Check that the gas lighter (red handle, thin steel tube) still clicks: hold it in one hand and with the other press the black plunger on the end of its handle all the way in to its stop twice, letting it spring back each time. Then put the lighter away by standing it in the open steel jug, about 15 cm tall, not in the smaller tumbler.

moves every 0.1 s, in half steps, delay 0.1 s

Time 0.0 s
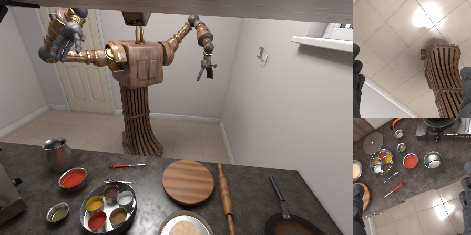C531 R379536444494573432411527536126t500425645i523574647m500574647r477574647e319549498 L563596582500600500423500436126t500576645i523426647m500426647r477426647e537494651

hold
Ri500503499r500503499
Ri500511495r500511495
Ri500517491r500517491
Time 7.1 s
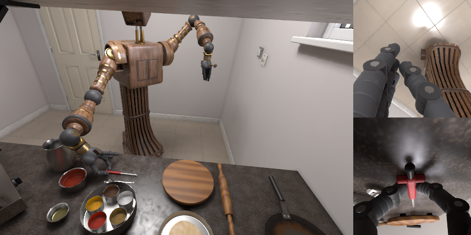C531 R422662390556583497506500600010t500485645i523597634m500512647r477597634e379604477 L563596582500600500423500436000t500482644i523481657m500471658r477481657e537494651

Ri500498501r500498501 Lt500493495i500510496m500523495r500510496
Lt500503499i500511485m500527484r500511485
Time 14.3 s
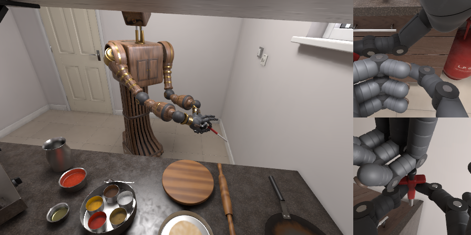C531 R560648473590541516538410520007t500486645i523578645m500511647r477577645e444622520 L543658478500543410401513506000t500500645i523488610m500489608r477489608e490643598

Rt500524488m500465478 L495500505i500501499
Rt500518492i500498501m500472485r500498501
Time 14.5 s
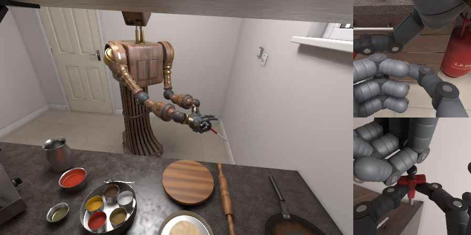C531 R560648473590541517538410520007t500487645i523578645m500511647r477577645e444622520 L542658479498544410401512508000t500500645i523487610m500489608r477489608e490643598

Rt500512495i500497501m500481491r500497501 Li500501498
Ri500499501r500499501 Li500501499
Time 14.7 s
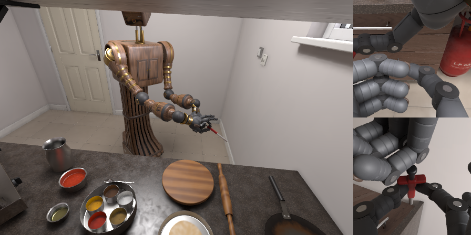C531 R560648473589541517538410520007t500486645i523577645m500511647r477577645e444622520 L542658479498544410401511508000t500500645i523488609m500489608r477489608e490643598

L504498499
Ri500501500r500501500 L509496494
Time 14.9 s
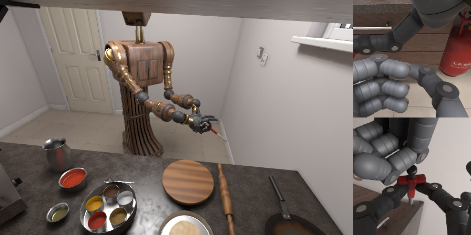C531 R560648473589541516538410520008t500486645i523576646m500511647r477576646e444622520 L542658479497544410401511509000t500500645i523489609m500489608r477489608e491643598

R500498500 L511500487
R502500501 L512502484
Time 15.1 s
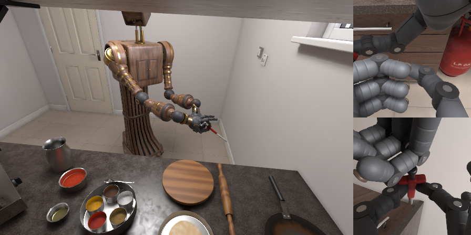C531 R560648473590541516538410520008t500486645i523577646m500511647r477576646e444622520 L543658478497544410401512508000t500500645i523489608m500489608r477489608e492643597

Rt500515493i500501499m500476488r500501499 L513500478
Rt500518492m500473485 L514500474
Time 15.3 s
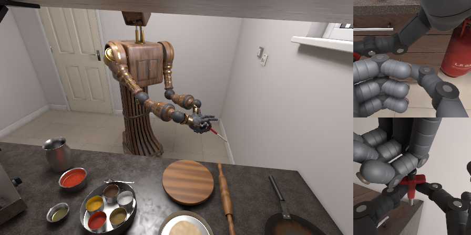C531 R560648472590541516538410520008t500486645i523577646m500511647r477576646e444622520 L544658476498544410401512508000t500500645i523490608m500489608r477489608e493642595

Rt500521490m500469482 L511498472
Rt500523488m500466479 L509498471
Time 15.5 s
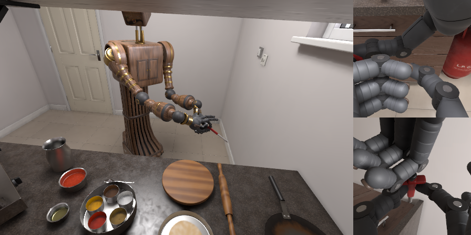C531 R560648472590541516538410521007t500486645i523577645m500511647r477577645e444621519 L545659474499544410401512507000t500500645i523490607m500489608r477489608e494641594

Rt500525486m500463476 L506496476i500498501
R496502518t500527485m500462474 L503498479i500497502
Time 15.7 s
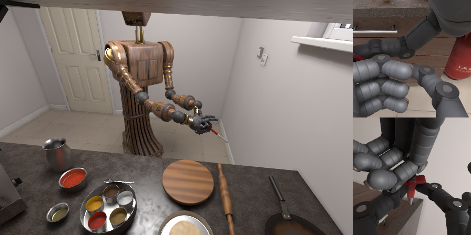C531 R561648471590541515538410521007t500486645i523577645m500511647r477577645e444621519 L546658473501543410401513505000t500500645i523491606m500489608r477489608e493641593

Li500497503
hold
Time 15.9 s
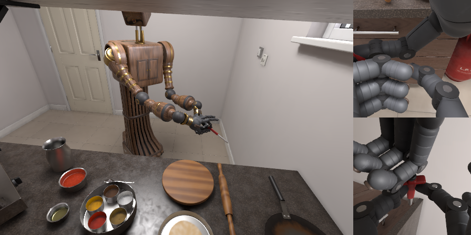C531 R561648470590541515538410521007t500486645i523577645m500511647r477577645e444621519 L546659473502542409401513504000t500500645i523490606m500489608r477489608e493641593

L501498487
L496498501i500497504
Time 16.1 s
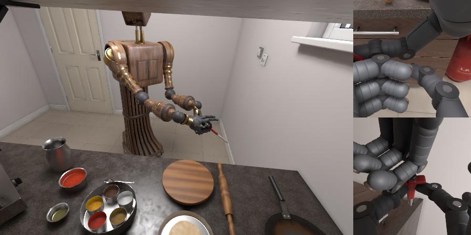C531 R561647470590541515538410521007t500486645i523577645m500511647r477577645e444621519 L546658473502542409401513504000t500500645i523490607m500489608r477489608e493641593

L488496518
L479492530
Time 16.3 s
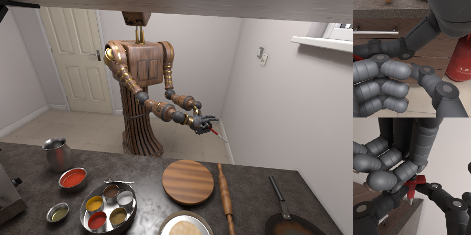C531 R561648471590541516538410520007t500486645i523577645m500511647r477577645e444622520 L545659475501542409401513504000t500500645i523489608m500489608r477489608e491642596

R492498508500498500500 L476490535
R475496490490496503500 L476482548
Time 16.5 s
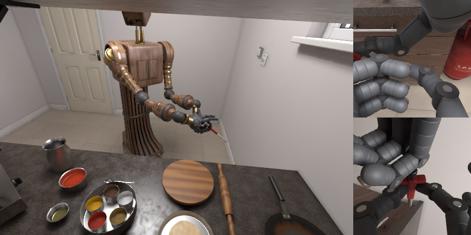C531 R560648473589541517538410520007t500487644i523577645m500511647r477577645e444622520 L543657479500543410401513506000t500500645i523488610m500489608r477489608e489644598

R455490471479492506500t500521490i500499501m500468481r500499501 L481474567i500501499
R431480460469488508500t500515494i500497501m500477488r500497501 L502478578i500502498
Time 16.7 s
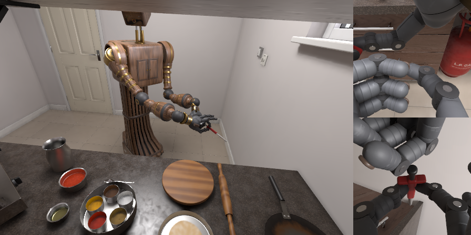C531 R557648471588544516539412526007t500487644i523577645m500511647r477577645e441624520 L540655485498544410401512508000t500500645i523487610m500489608r477489608e487646604

R414476457462486512500t500512495i500498501m500481490r500498501 L524486581
R409476456460488515500t500514494m500479489r500499500 L531492579i500501499
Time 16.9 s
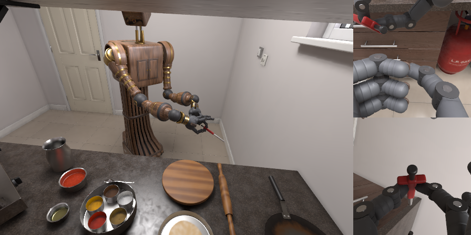C531 R548645466586549514541417539007t500486645i523576646m500511647r477576646e437627518 L542653493498544410401512508000t500500645i523488609m500489608r477489608e490648612

R409476454462490514500t500517492i500501500m500475486r500502499 L532494572
R407474455462490512500t500519491i500502499m500471484 L526494557
